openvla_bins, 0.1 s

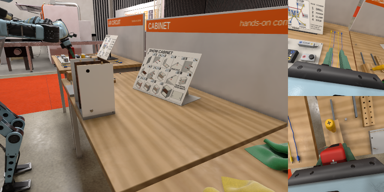R -554 -313 1442, 30 82 49, 51 30 -81, 42. L -680 -555 1722, 79 36 50, 41 31 -86, 22. Base. Camera 1139, 1 -94 -33

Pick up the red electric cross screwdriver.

128 115 123 128 128 128 74 128 128 128 128 128 128 50 128 128 128
